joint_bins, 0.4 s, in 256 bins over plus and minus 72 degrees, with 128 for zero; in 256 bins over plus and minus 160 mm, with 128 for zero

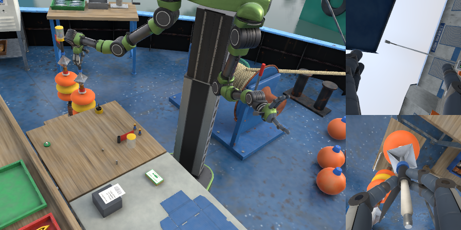R joints 82 42 52 -38 -92 -91, 101 -853 1083, 4 -2 -100, 99 13 3, 11, tips 0 -16 145, 12 13 146, -12 13 145. L joints 44 -20 141 1 -35 -1, 403 522 1431, 59 55 59, 43 40 -81, 126, tips 0 75 145, 12 -74 147, -12 -74 147. Torso joints 838. Base. Camera 1537 447 2178, -73 -28 -63, -43 90 10

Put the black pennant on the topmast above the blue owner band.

128 128 129 128 128 128 40 128 118 130 128 137 130 128 137 130 128 128 128 128 128 128 255 128 128 128 128 128 128 128 128 128 128 128 128 128
